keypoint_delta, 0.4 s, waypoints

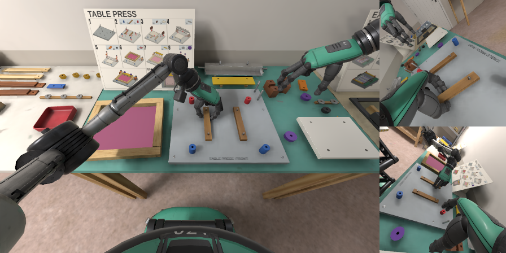R 336 281 338, 0 100 1, -97 0 25, 90, tips 15 -6 124, 24 99 125, 7 99 125, -10 41 65, -21 39 59. L 64 405 335, 0 100 -1, -100 0 2, 26, tips 15 -27 124, 23 -67 125, 6 -70 125, -10 -41 65, -22 -39 59. Base. Head 0 46. Camera 440, 0 82 57, 100 0 0

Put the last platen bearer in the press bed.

R509517552479501464522501533t500500500i500500500m500500500r500500500l501500500 L442456501496501498506501502t500503501i501497501m500500501r500500501l501500501 B500500500
